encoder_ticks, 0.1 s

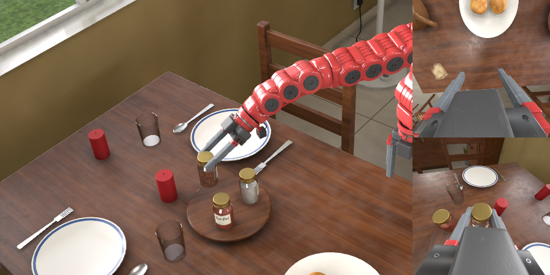R joints 4 25 15 3 17 -12 -13, 844 -520 178, 74 -36 -57, -43 -90 1, 43. L joints 2 35 -13 1 7 -37 26, 686 -17 268, 0 0 -100, 0 -100 0, 80. Torso joints 660. Camera 1638 429 1272, -50 -59 -64, -69 72 -12
2089,2336,2217,2082,2240,1917,1906,43,2068,2451,1901,2063,2132,1631,2341,80,660

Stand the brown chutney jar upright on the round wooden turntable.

2088,2334,2217,2084,2240,1915,1909,30,2071,2451,1899,2064,2133,1631,2341,80,638
